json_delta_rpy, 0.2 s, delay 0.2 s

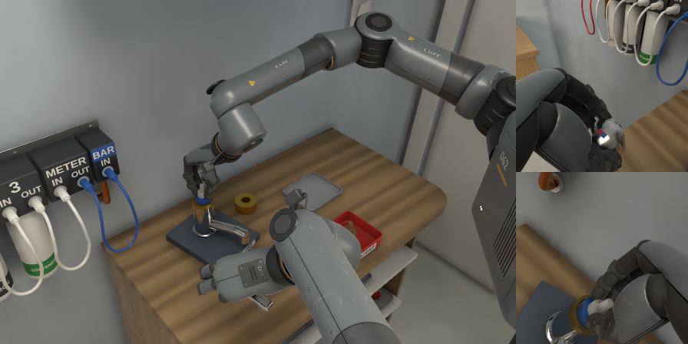R 665 -157 143, 0 1 -100, 84 -55 0, 15, tips 17 32 123, 25 64 125, 6 64 125, -13 57 121. L 556 97 184, 30 -50 -81, -85 -53 1, 32, tips 17 -22 123, 26 -71 124, 6 -70 125, -14 -43 57. Base. Camera 435 595 796, 11 -78 -61, -99 -16 2

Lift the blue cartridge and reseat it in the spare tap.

{"right": {"position": {"x": -0.2, "y": 0.1, "z": 7.4}, "grip": 0.33, "thumb": {"thumb_x": 0.1, "thumb_y": -9.5, "thumb_z": 0.5}, "index": {"index_x": 1.0, "index_y": 8.5, "index_z": -0.1}, "middle": {"middle_x": 0.0, "middle_y": 8.5, "middle_z": -0.2}, "ring": {"ring_x": -1.2, "ring_y": 8.8, "ring_z": 0.0}}, "left": {"grip": 0.18}}
